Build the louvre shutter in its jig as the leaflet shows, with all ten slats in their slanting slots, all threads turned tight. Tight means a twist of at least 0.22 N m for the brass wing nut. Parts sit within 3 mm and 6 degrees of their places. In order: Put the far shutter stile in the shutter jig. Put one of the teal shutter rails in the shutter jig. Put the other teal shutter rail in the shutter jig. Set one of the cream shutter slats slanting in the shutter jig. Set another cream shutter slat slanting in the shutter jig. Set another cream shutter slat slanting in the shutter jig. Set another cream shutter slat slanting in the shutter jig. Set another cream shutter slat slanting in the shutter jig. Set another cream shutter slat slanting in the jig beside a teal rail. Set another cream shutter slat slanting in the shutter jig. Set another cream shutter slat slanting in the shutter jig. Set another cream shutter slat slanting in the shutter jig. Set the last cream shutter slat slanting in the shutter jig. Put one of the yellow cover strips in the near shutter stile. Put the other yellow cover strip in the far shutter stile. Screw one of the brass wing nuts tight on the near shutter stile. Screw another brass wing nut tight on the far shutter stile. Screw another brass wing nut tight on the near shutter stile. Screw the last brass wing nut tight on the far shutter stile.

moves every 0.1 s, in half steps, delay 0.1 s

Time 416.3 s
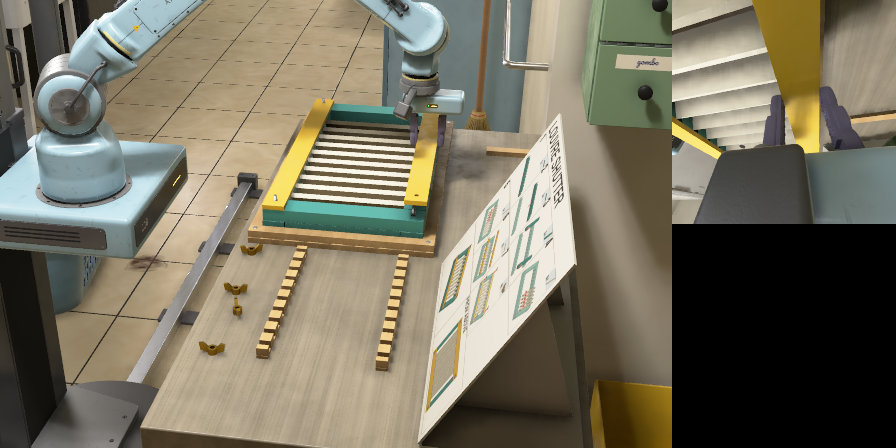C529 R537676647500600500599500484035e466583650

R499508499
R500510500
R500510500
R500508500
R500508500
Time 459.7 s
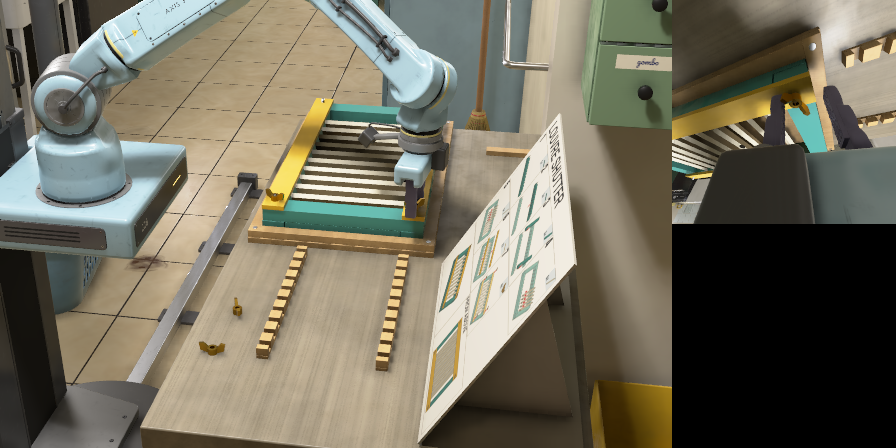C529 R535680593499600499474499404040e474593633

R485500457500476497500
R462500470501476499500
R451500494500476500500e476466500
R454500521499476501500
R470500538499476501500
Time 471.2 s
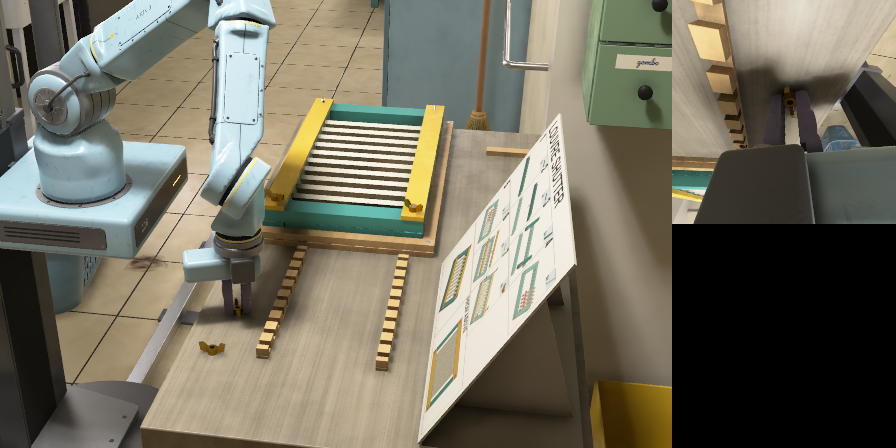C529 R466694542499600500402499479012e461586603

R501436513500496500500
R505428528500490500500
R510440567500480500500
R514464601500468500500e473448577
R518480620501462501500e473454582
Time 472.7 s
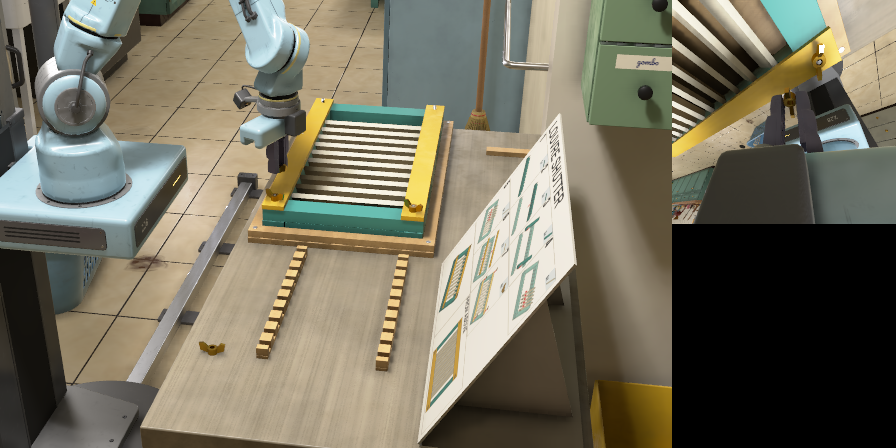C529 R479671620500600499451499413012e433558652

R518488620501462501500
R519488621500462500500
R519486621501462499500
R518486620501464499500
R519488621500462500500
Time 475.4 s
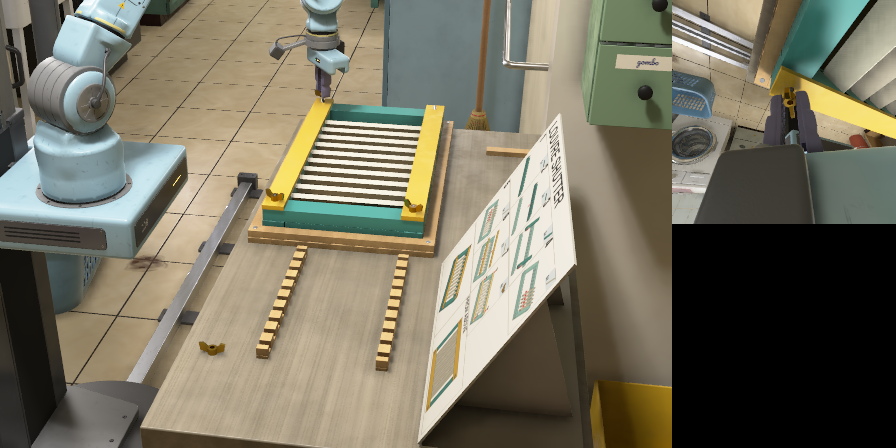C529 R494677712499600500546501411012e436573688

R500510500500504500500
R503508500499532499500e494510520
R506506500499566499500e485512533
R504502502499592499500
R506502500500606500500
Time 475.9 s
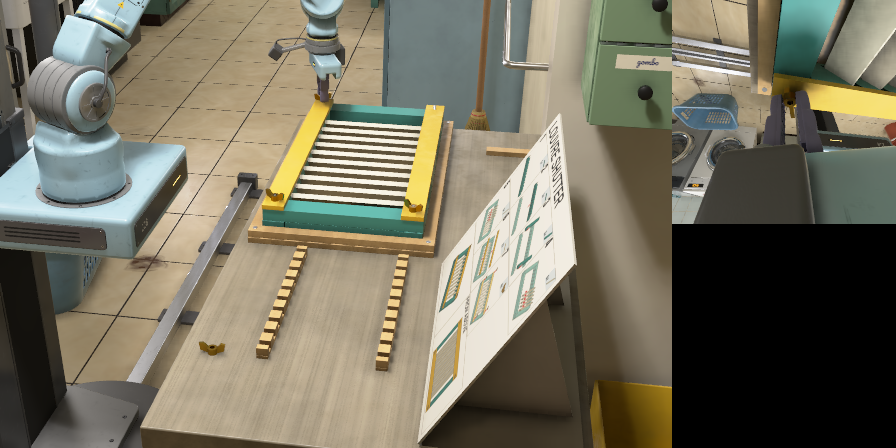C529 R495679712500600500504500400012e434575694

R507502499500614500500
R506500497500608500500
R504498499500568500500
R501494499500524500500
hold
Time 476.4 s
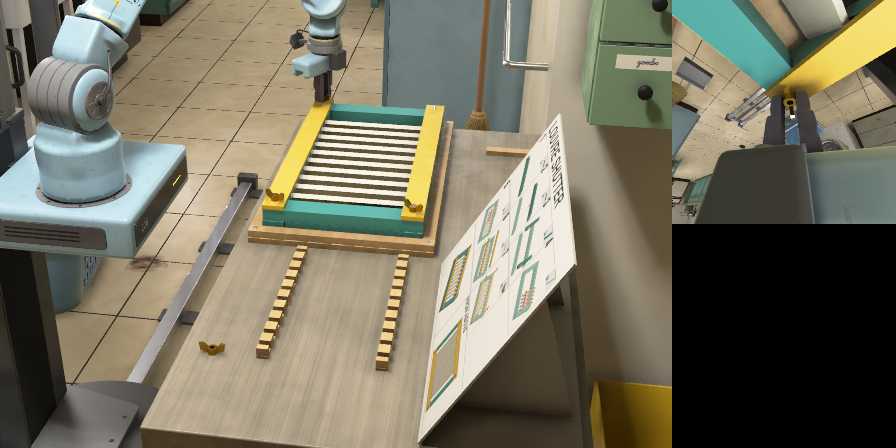C529 R496679711500600500436500423012e430579701

hold
R500494500
hold
hold
R500500500
hold
hold
hold
R500500500
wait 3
R500500500500500500527
hold
hold
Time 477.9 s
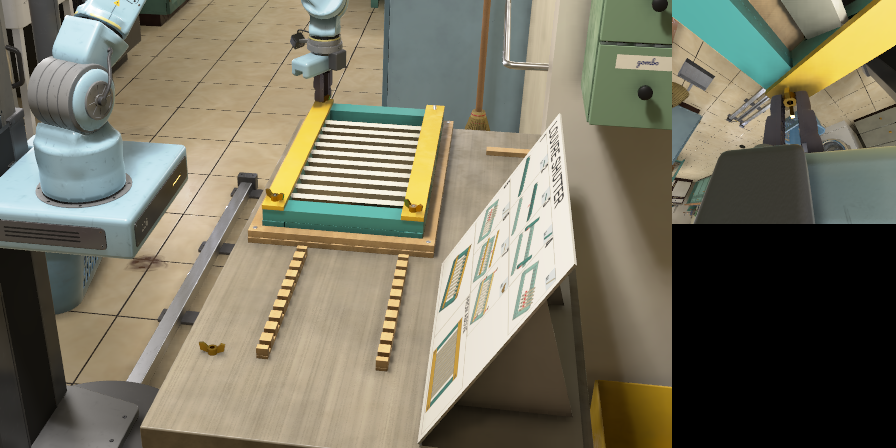C529 R496679711501600500436500423021e430579701

hold
hold
hold
R501500499
R508500500
R516502496500498500500
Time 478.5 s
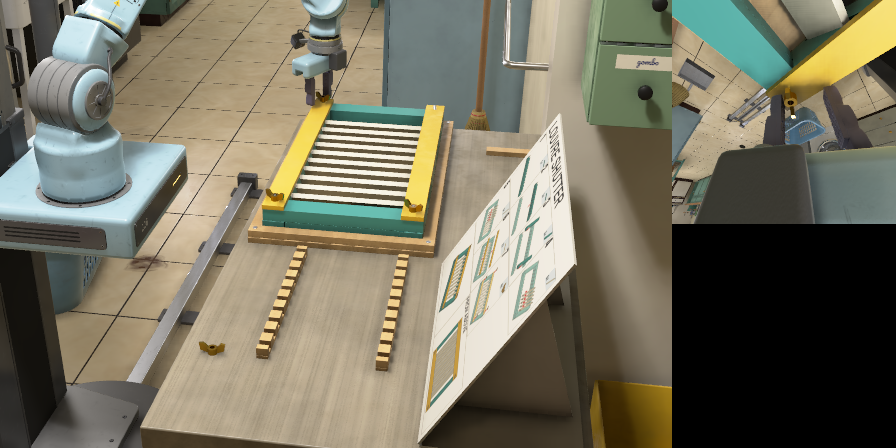C529 R497679711501600500436500423040e431579701

R514502479500488500500
R504500461500480500500
R485498460500478500500
R466500472500476500500
R453500500500476500500
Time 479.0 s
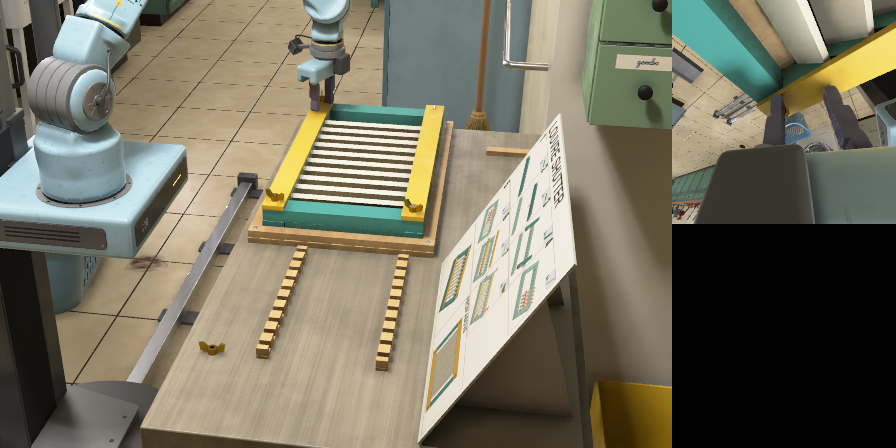C529 R495679704500600500450500413040e432575696

R457500524500476500500
R474500543499476501500
R500500547500476500500
R527500538500476500500
R544500522500476500500
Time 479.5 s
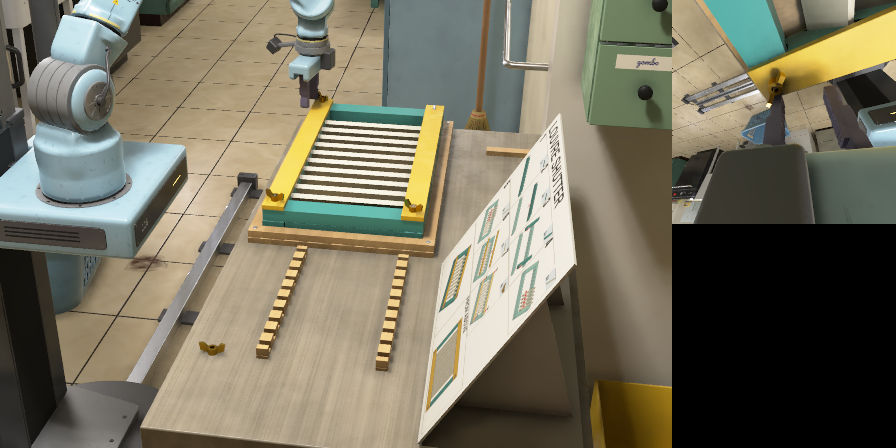C529 R492679712500600500471500404040e430575697

R553500495500476500500
R546500473501476499500
R523500457501476499500
R495498456500478500500
R469498463499478499500
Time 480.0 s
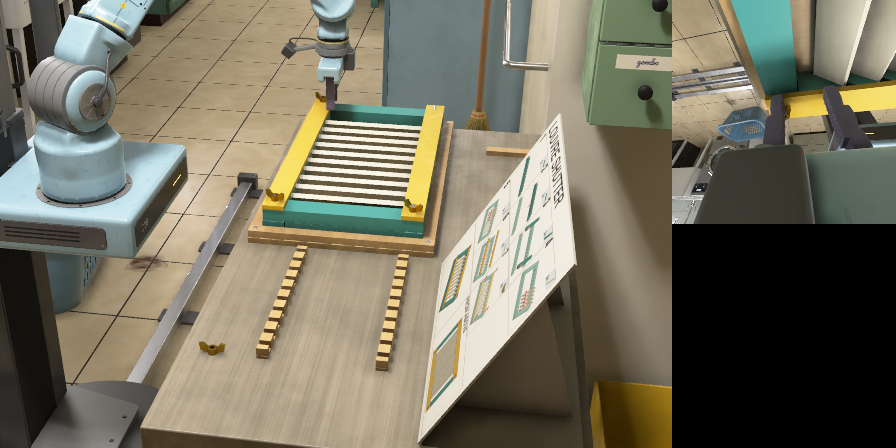C529 R499679706500600500493500400040e437576692

R454500483500476500500
R450500511500476500500
R462502532500476500500
R490500545500476500500e492508521
R515500546499476501500
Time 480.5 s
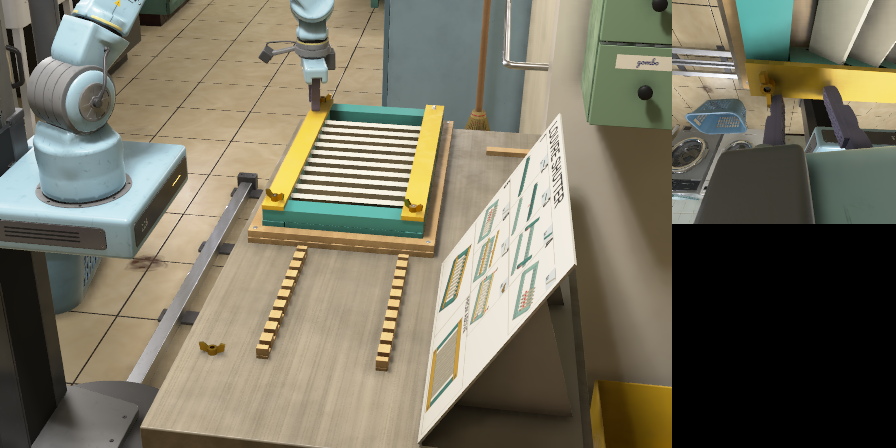C529 R490679709501600500516500401040e433572691

R540500534500476500500
R552502512500476500500
R549500485500476500500
R531500466500478500500
R506498454501478499500
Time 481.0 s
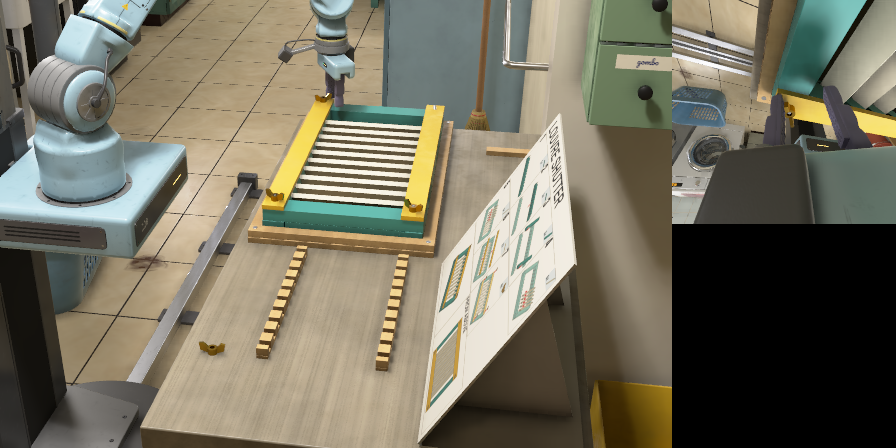C529 R500679710500600499538499408040e440576690

R482500454501476499500
R460500472500476500500
R451500494500476500500
R458500522500476500500
R476500542500476500500
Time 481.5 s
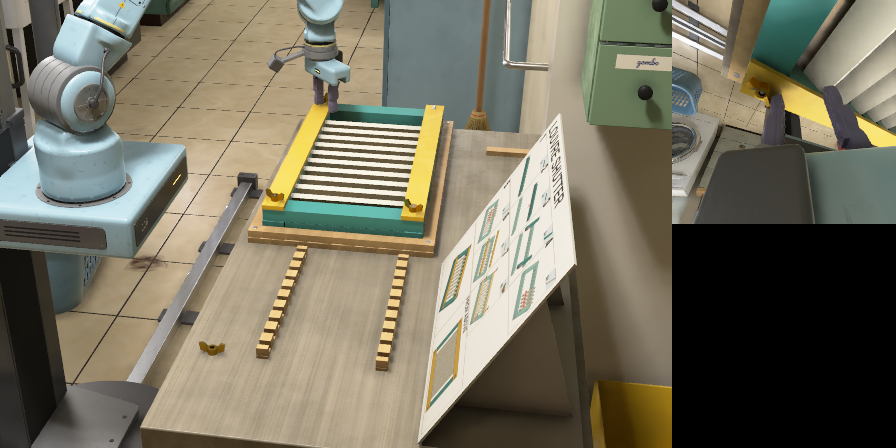C529 R492679705501600500558500418040e437571685

R504500551499476501500
R528500545500476500500
R544500524500476500500
R551502502500476500500
R536500475500478500500
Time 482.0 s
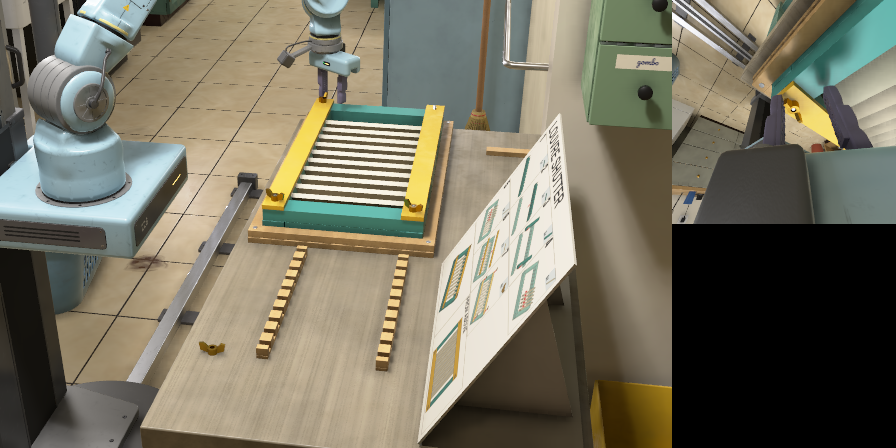C529 R499680714500600499575500434040e442575687

R519500455501478499500
R492500450501476499500
R470500459500476500500
R455500481500476500500
R454500510500476500500
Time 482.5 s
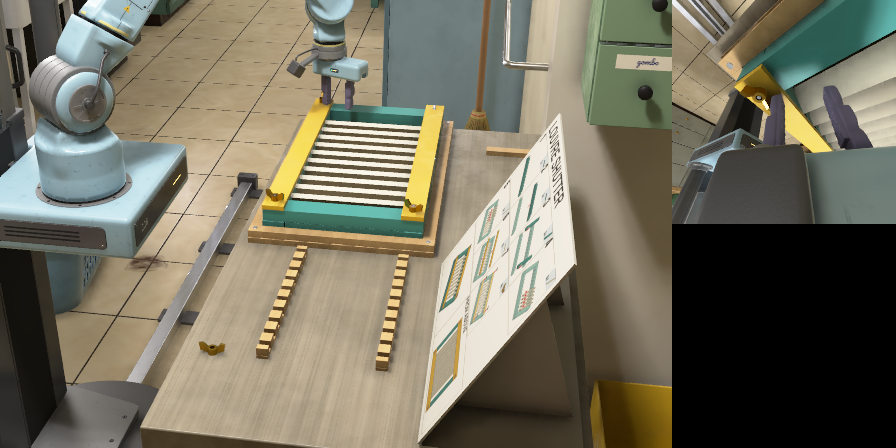C529 R497680704500600500587500450040e443572680

R467500536499476501500
R484500550499476501500e491510525
R512500549500478500500
R528500539500478500500
R523500519
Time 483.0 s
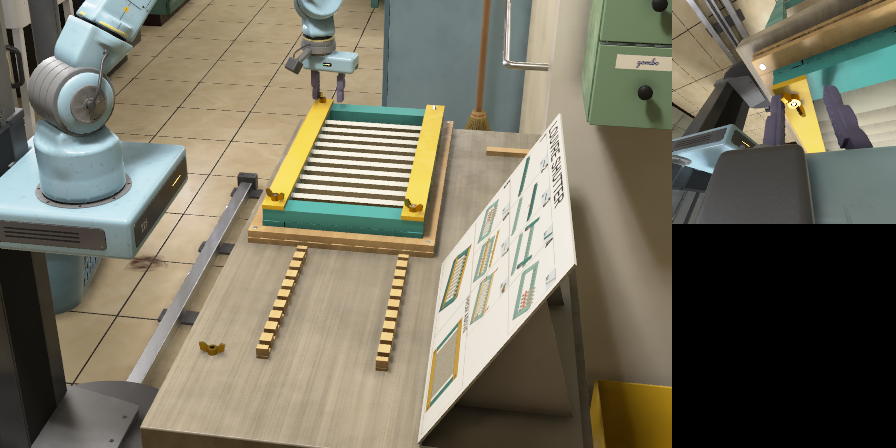C529 R495680714500600499596500473040e442574683

hold
R501500501
hold
R499500499500500500483
R490500493
R484500485501500499478
R488500481
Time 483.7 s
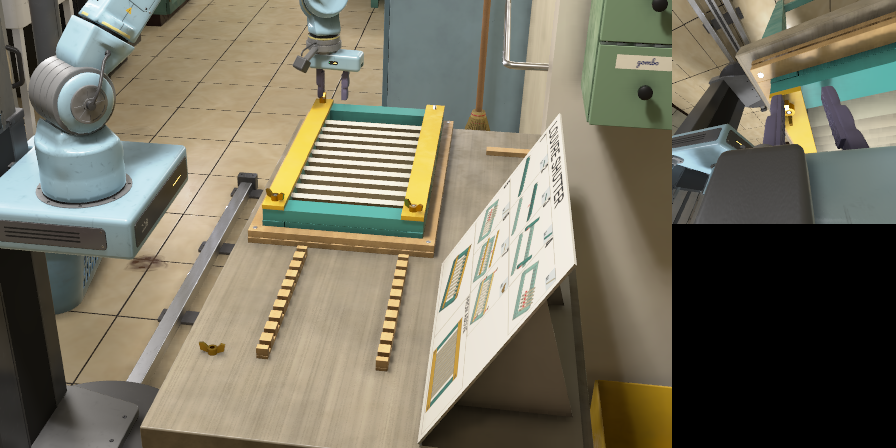C529 R495680714500600499597500474027e441573683

R495500480500500500479
R499500487
R500500494
hold
R502500496499508501500
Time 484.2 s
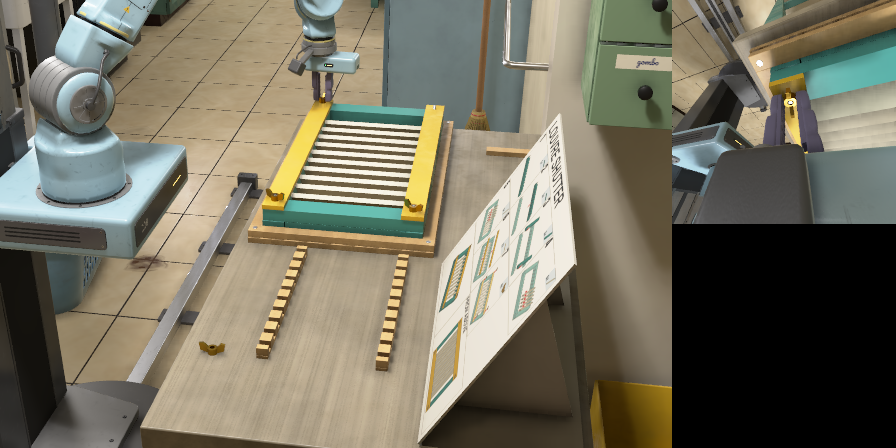C529 R493680711501600500597499475013e441572681

R500500497499542501500
R501500499500580500500
R503500500500602500500
R503500500500612503500e479510542
R504500499500616503500
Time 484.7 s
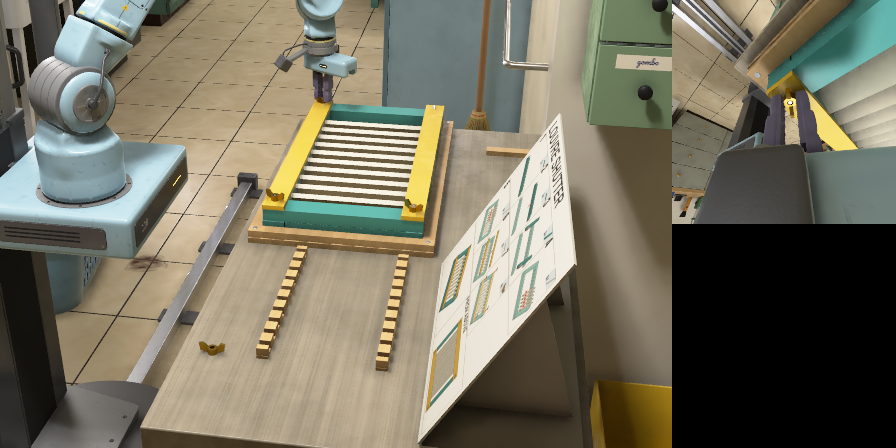C529 R494680712501600500564500423012e437573688

R504500499499612501500
R504500499499600501500
R503500500500582500500
R503500500500556500500
R501500499501536501500
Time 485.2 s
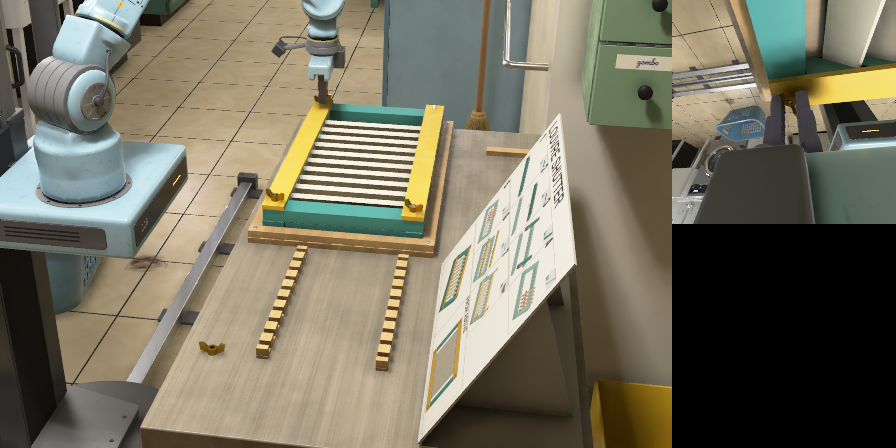C529 R495680711501600499479500402012e433576696

R501500499501528501500
R500500500500528500500
R501500501500528500500
R501500501500526500500e492508515
R503500500500526500500
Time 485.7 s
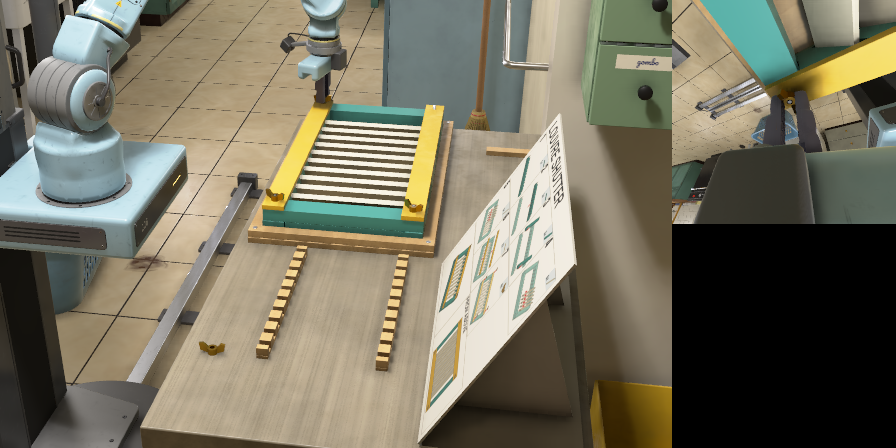C529 R496680711500600500454500411012e432578699

R501500499500528500500
R501500499500530500500
R501500499500528500500
R500500500500488500500
hold
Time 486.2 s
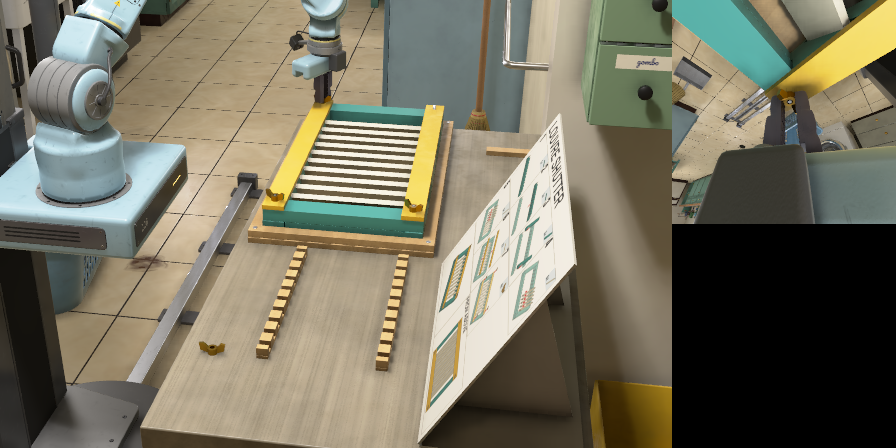C529 R496680711500600499437500422012e431579701

hold
hold
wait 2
R499500501500500500510
hold
hold
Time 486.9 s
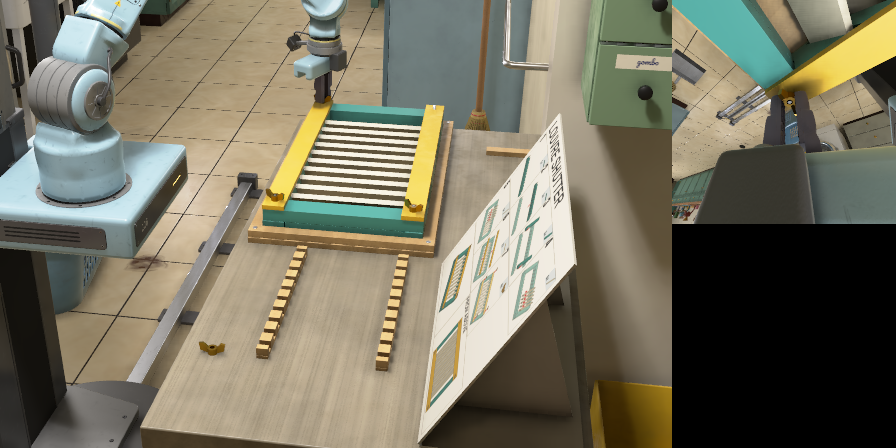C529 R496680711500600499443500418015e431578700

hold
hold
R501488501
R503470503
R500450489500498500500
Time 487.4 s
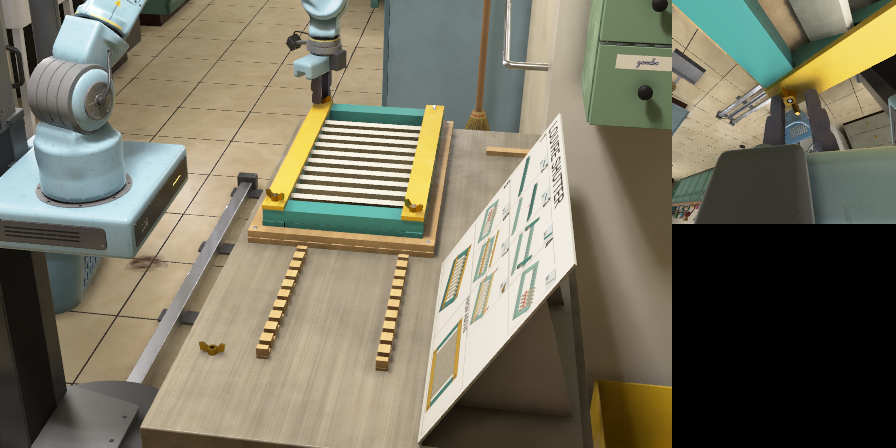C529 R496678711500600499443499418022e430577699

R496440466500498500503
R487456430500496500500
R481484397500492500500
R479502377500492500500
R478506376500492500500e502470443
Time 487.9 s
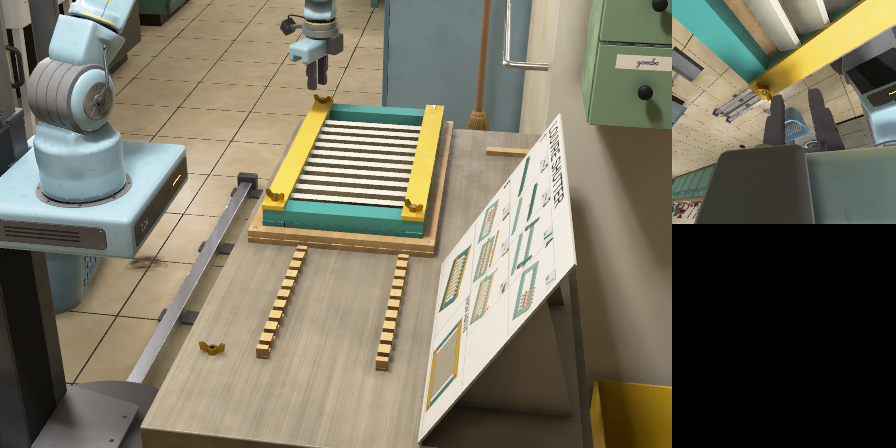C529 R493668694500600500447500415025e428566685

R475508376500492500500
R475508376500492500500
R478506376499492501500
R478506376499492501500
R478508376500492500500
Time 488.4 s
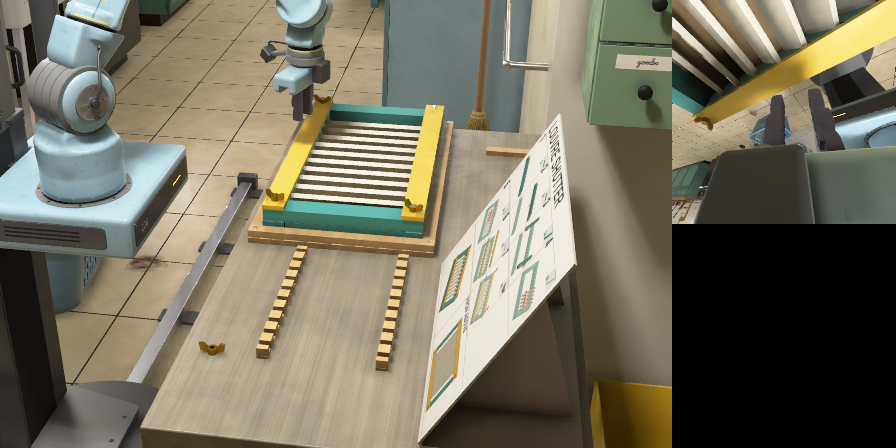C529 R486670660500600500454500411025e430560668

R477506375500492500500
R478506379497492500500
R478506376497492500500
R478506373500494500500e519500441
R477508375500494500500
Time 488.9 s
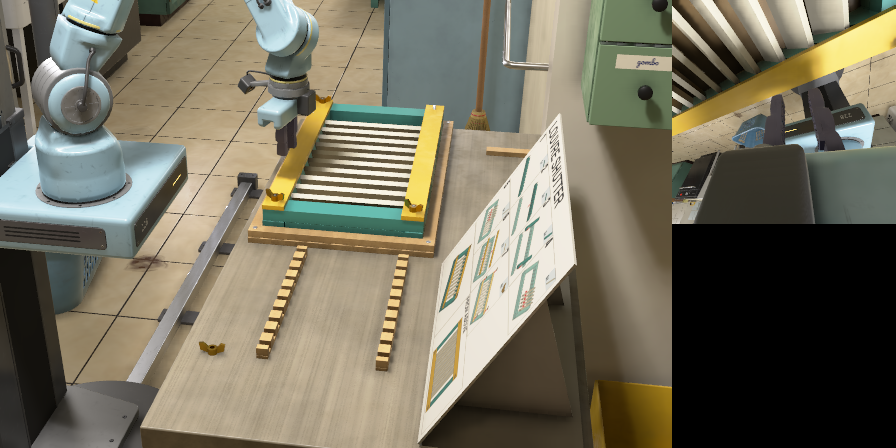C529 R480672625500600500461500408025e434558650

R478508379500492500500
R478506376499492499500
R478506376497492500500
R478506376499492501500
R479506377500492500500
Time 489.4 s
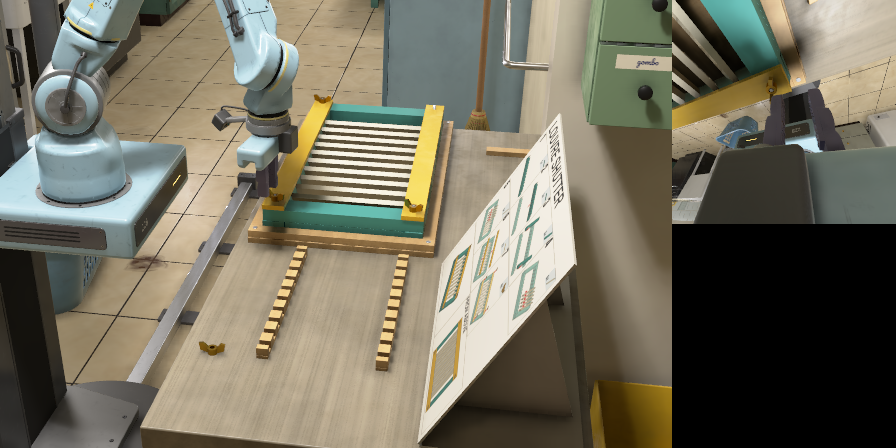C529 R473674591500600500468500405025e440561631

R476506377499492499500
R476506377499492499500e517526427
R478506376500492500500
R478506376500492500500
R477506375497492500500
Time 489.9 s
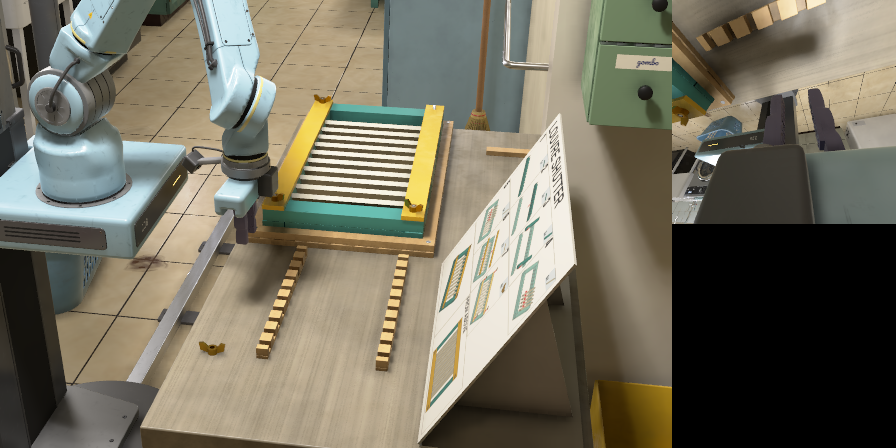C529 R467675557500600500476500403025e443568609

R476506377497492500500
R478506379500492500500
R477520387500494500500
R482540407499496499500
R491550446499496499500
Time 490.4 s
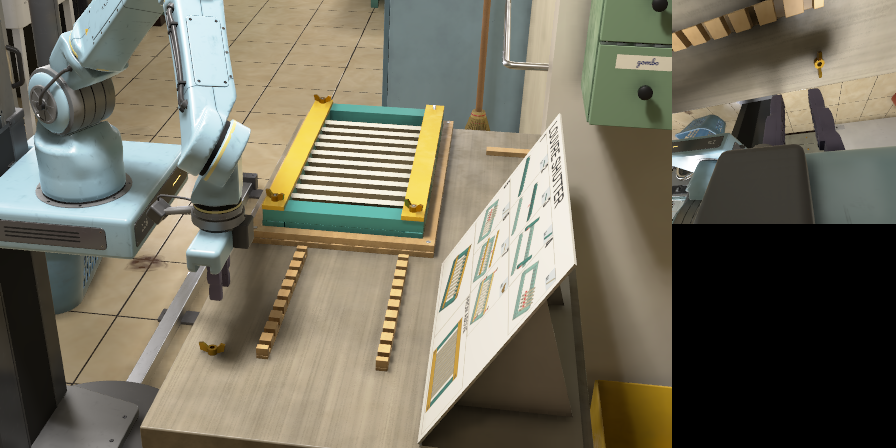C529 R460679525499600500483500401025e443580587

R497552479e515536472
R501536499e516522491
R501514501e506506497
hold
hold
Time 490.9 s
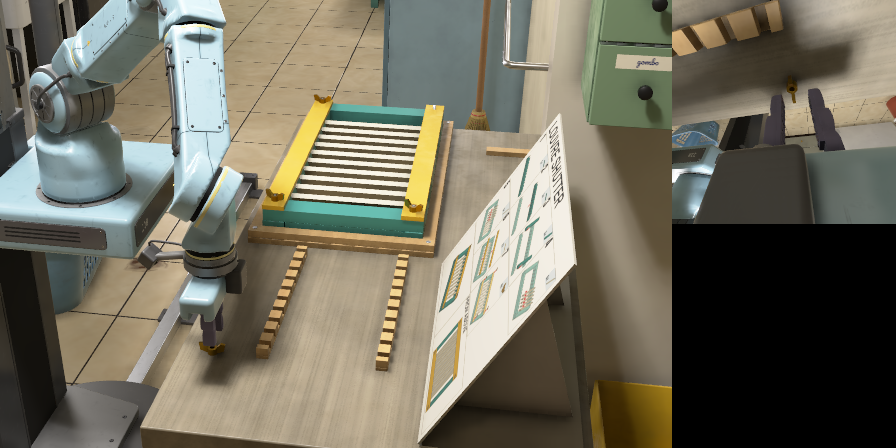C529 R459688520500600500484500401025e445586583

hold
hold
R499506501
R496514501
R496524501
R497532500
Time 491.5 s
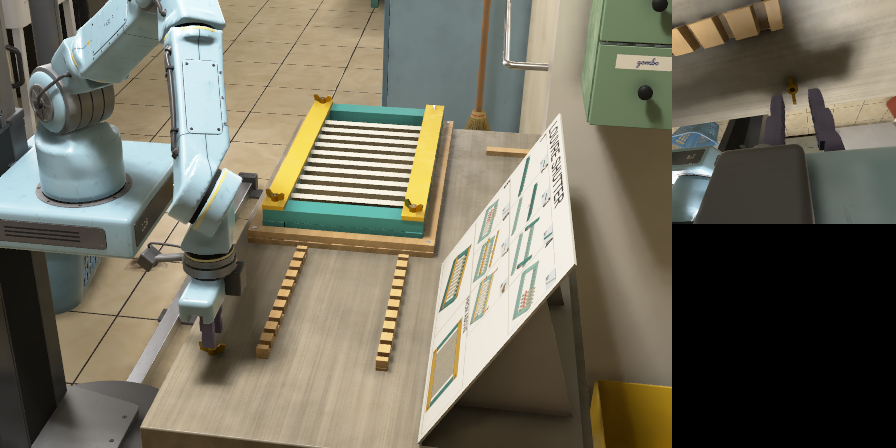C529 R458690520500600500484500401025e446587582

R500526497
R499512496
R499502496
hold
hold
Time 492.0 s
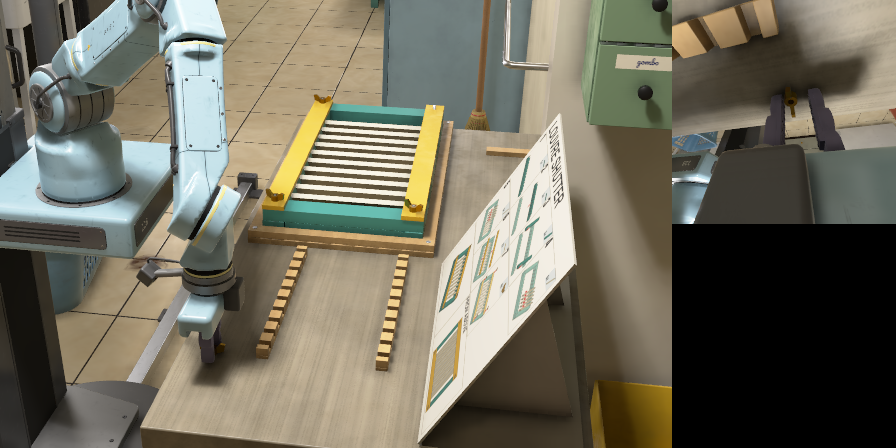C529 R458695520500600500484500401025e446589580

R501500501500500503475
hold
R500500500500500500500
hold
hold
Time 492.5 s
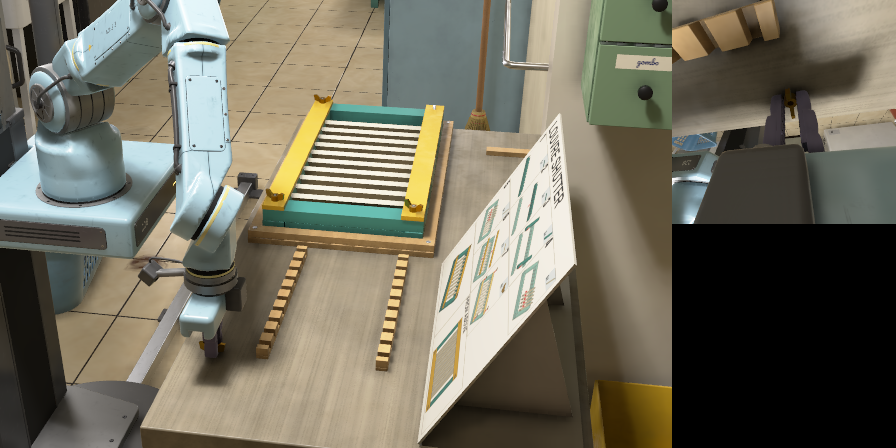C529 R458695520499600500484499401013e446589580

hold
hold
hold
R500478500
R501458504
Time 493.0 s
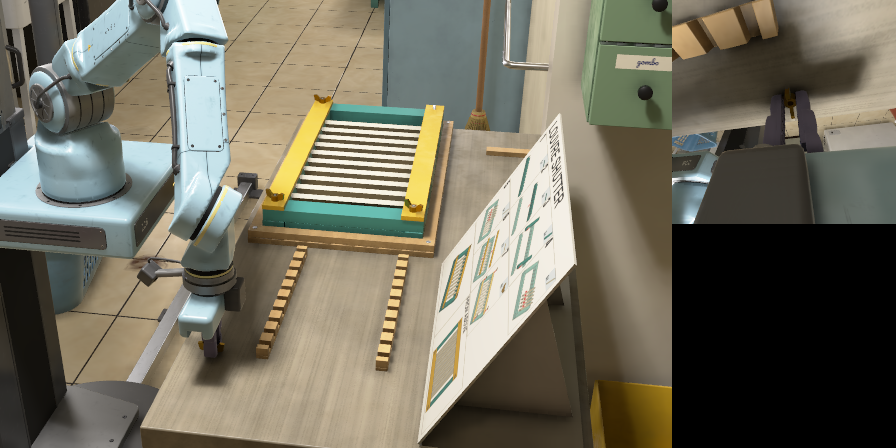C529 R458694520499600500484500401012e446588581

R512454525500496500500
R524466549500490500500
R541476579500482500500
R550486601500476500500
R556490614501474501500
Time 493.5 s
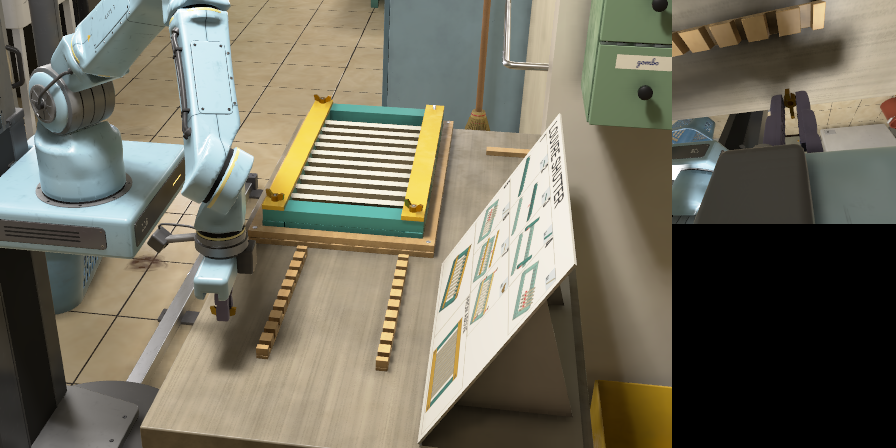C529 R465685533500600499494499400012e446578594

R556490617501474501500e515470576
R555490615500476500500e513474576
R555490615500476500500e509476571
R555488615501474499500e507480570
R558488615503474500500e507484567
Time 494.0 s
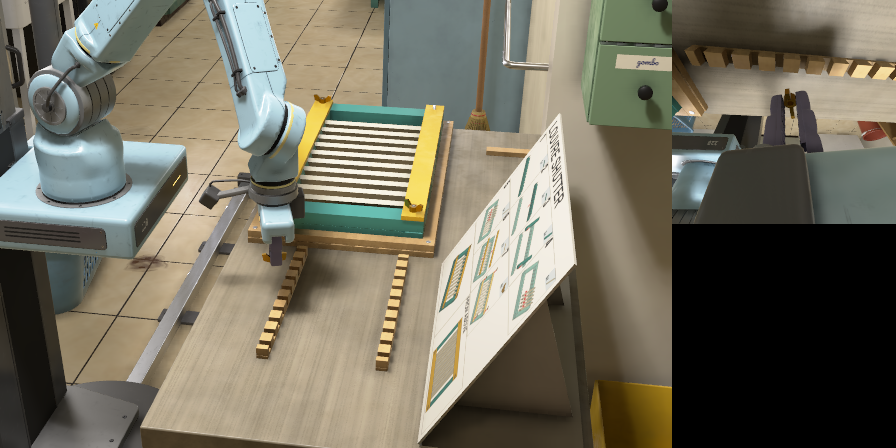C529 R480682564499600499518499402012e449571614

R556490617501474501500
R556490614500474500500
R556490614500474500500
R556490617500474500500
R556488617500474500500
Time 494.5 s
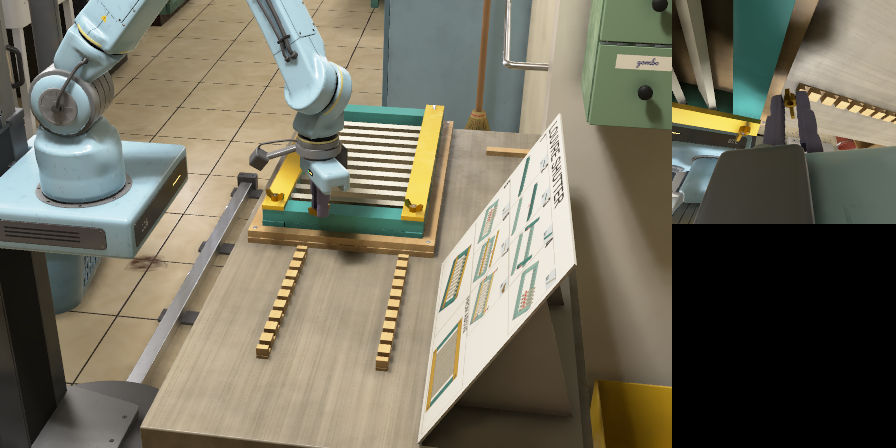C529 R496679596499600499542500409012e451568631

R556488614500474500500e510504561
R555490613501474499500e512508560
R555490615501474499500e512510554
R555488615500476500500
R558488615500476500500
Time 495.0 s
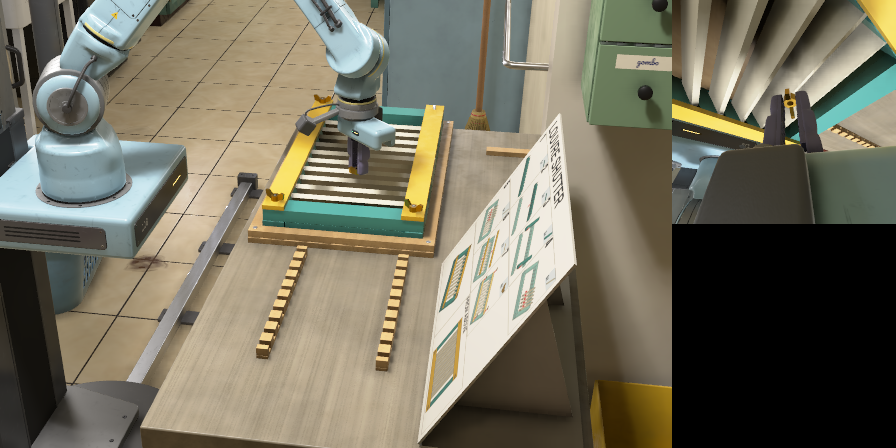C529 R510676625500600500561500421012e453569644

R556490614500474500500
R555490615500474500500
R556490617500474500500
R556488614501474499500
R558488615501474499500e526544552
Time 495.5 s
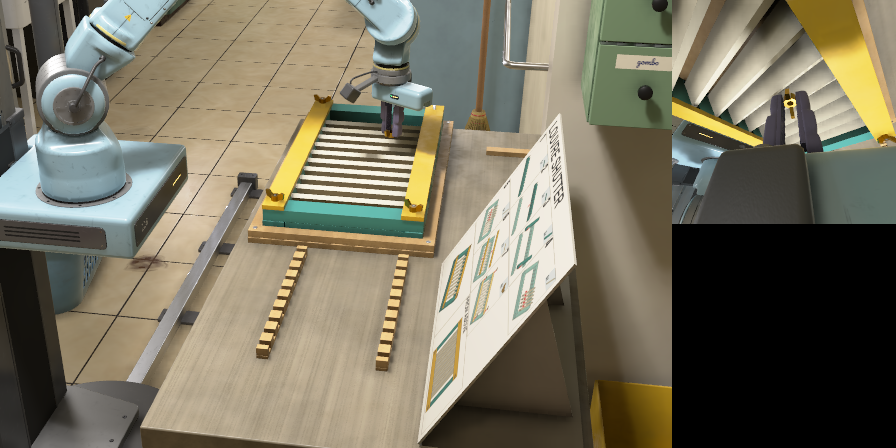C529 R528673659500600499580500440012e460578660

R556490617500474500500
R556490617500474500500
R555490613501476499500
R550494604501478499500
R542502587500480500500
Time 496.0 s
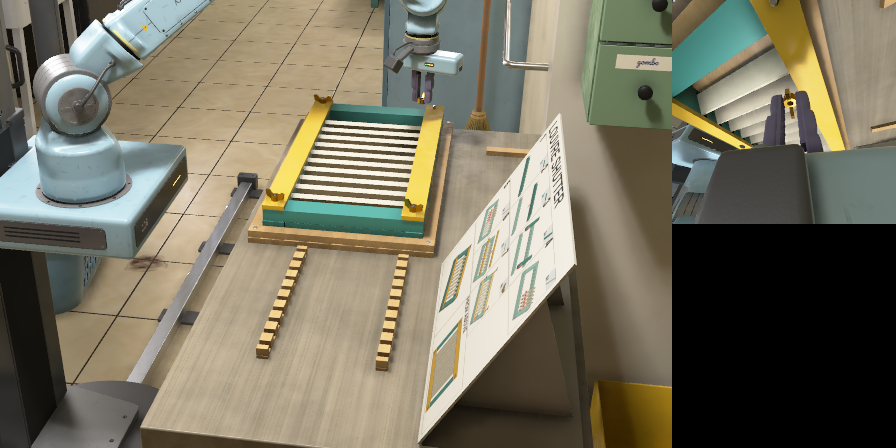C529 R543670691500600499592500461012e469595674

R526518555500486500500
R512532525
R504524504
hold
hold
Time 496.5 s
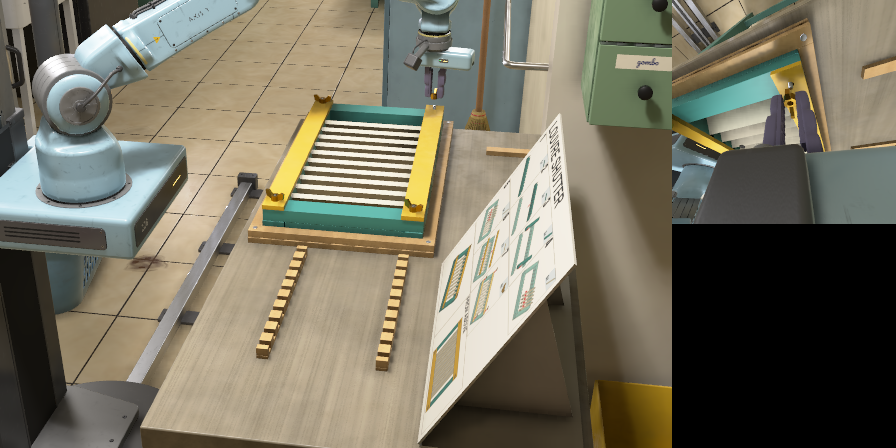C529 R549675701500600499595500469012e473604677

hold
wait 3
R501508501
R504514502499500499500
R503516500
R500512500
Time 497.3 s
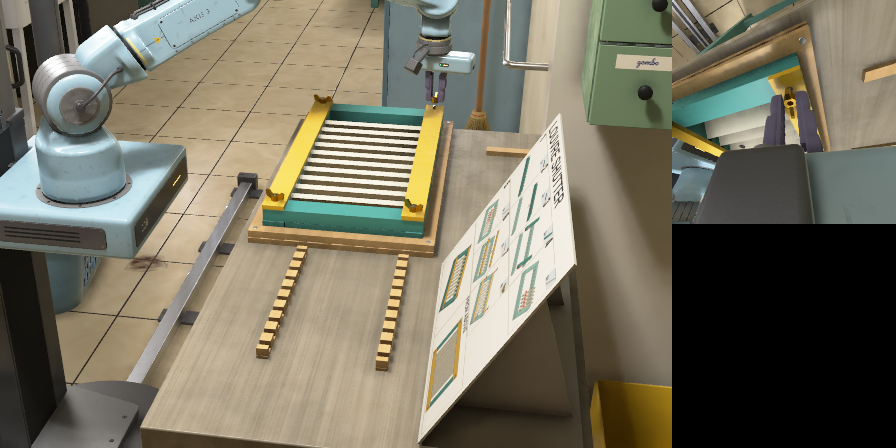C529 R549677701501600499595499469012e473605678

R500510500
R500510500500504500500
R501508501501532501500
R503504503501566501500
R504502504501590501500
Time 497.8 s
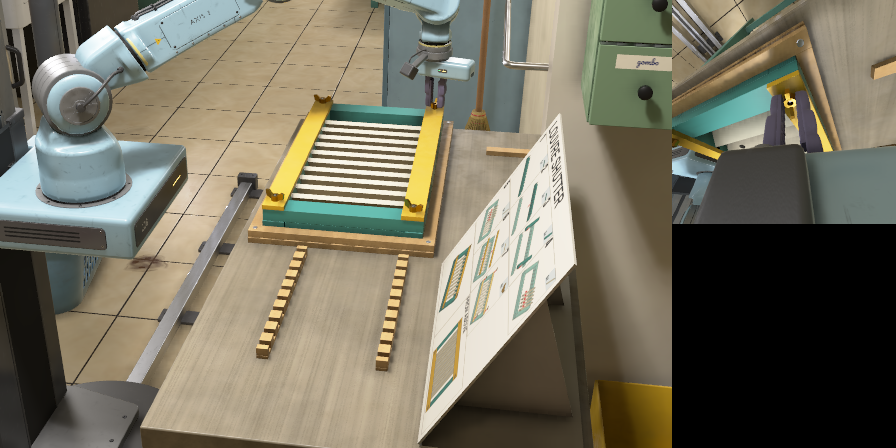C529 R549679702500600499584500446012e473607679

R506502503501604501500
R507502502500610500500e496516525
R507502502500608500500
R504500502500572500500
R503496500500528500500
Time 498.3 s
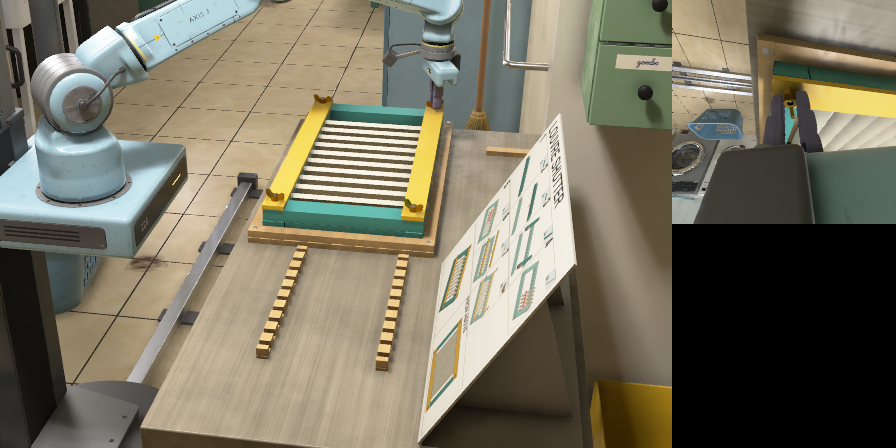C529 R551679702500600500509500400012e473610684

R500494500
hold
hold
R500500500
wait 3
R500498500500500500527
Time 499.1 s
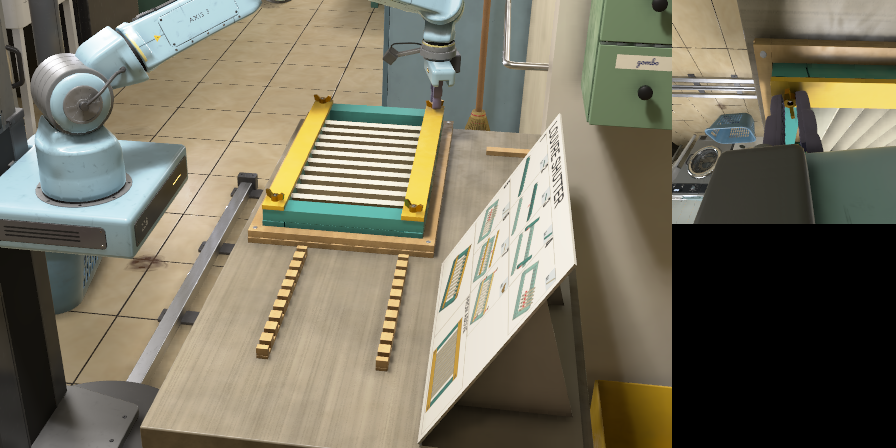C529 R551679702500600500507500400012e473610684

hold
hold
hold
hold
R503502503
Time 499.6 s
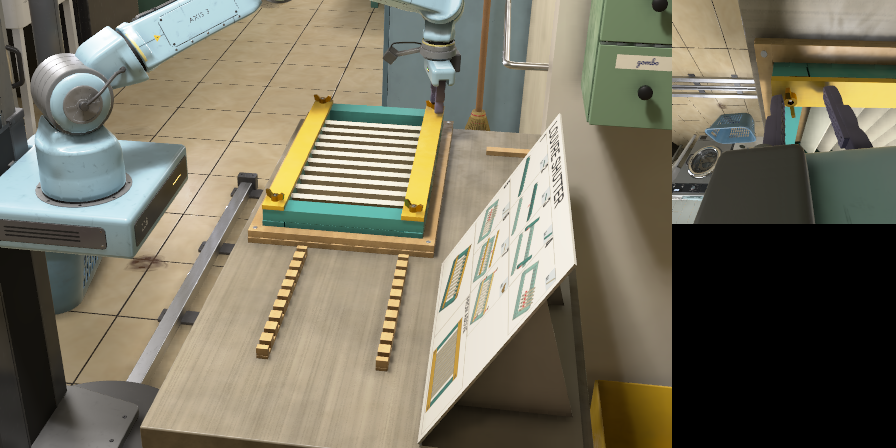C529 R551679702500600500507500400040e473610684

R505504509
R515504502500494500500
R530502486500484500500
R527502467500478500500
R506502456500476500500
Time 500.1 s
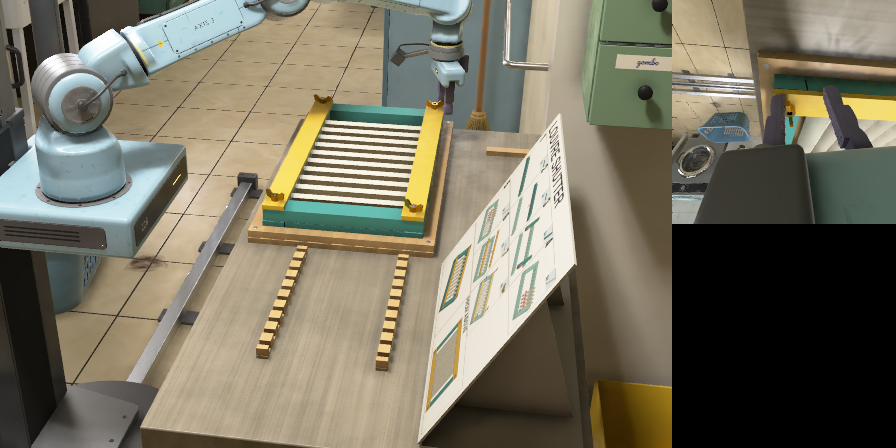C529 R555680700500600500518500402040e477616680

R480500458500476500500
R459500473500476500500
R449498501500476500500
R455498525500476500500
R481500542500476500500
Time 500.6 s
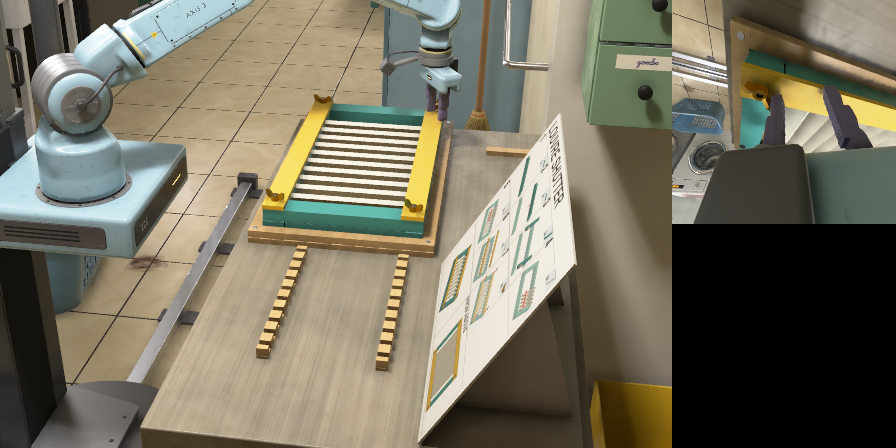C529 R546680696500600500540500408040e470602680

R507500551500476500500
R529500544500476500500
R546502526500476500500
R550502501500478500500
R539502475500478500500
